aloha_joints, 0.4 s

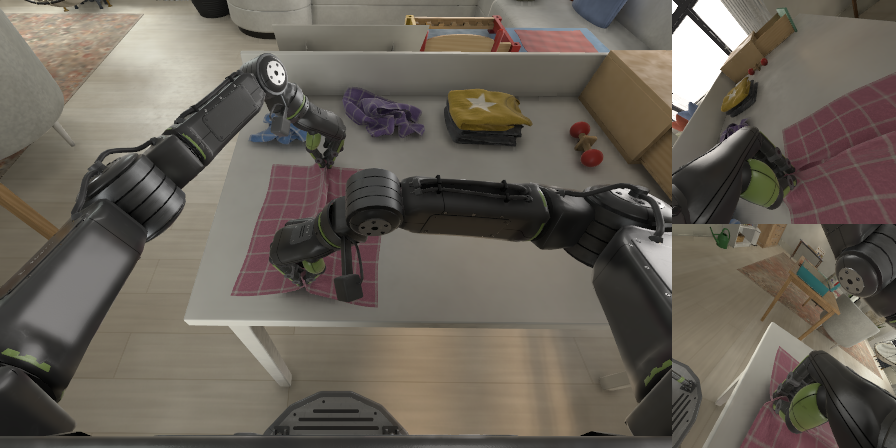R joints 68 25 -84 117 65 -60 8, 336 60 891, 0 0 -100, 12 99 0, 0, tips 15 36 123, 21 46 124, 4 44 124, -13 47 122, -28 49 109. L joints 71 8 -60 41 88 -71 -57, 618 18 890, 1 0 -100, -16 99 0, 0, tips 17 -35 123, 21 -48 125, 4 -43 123, -13 -47 122, -28 -49 109. Torso joints 416. Base. Head 0 54. Camera 98 0 1375, 59 0 -81, 0 -100 0
[1.248, 0.136, -1.047, 0.722, 1.534, -1.233, -1.003, 0.00, 0.017, -0.035, 0.123, 0.021, -0.048, 0.125, 0.004, -0.043, 0.123, -0.013, -0.047, 0.122, -0.028, -0.049, 0.109, 1.180, 0.440, -1.459, 2.046, 1.142, -1.039, 0.140, 0.00, 0.015, 0.036, 0.123, 0.021, 0.046, 0.124, 0.004, 0.044, 0.124, -0.013, 0.047, 0.122, -0.028, 0.049, 0.109, 0.416, 0.000, 0.000, 0.000, 0.000, 0.941]

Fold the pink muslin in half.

[1.304, 0.203, -1.026, 0.838, 1.527, -1.313, -0.880, 0.00, 0.021, -0.074, 0.101, 0.018, -0.023, 0.111, 0.005, -0.034, 0.118, -0.013, -0.047, 0.122, -0.028, -0.049, 0.109, 1.271, 0.403, -1.386, 2.069, 1.249, -1.115, 0.174, 0.00, 0.021, 0.074, 0.101, 0.018, 0.023, 0.112, 0.006, 0.034, 0.118, -0.013, 0.048, 0.122, -0.028, 0.049, 0.109, 0.416, 0.000, 0.000, 0.000, 0.000, 0.941]
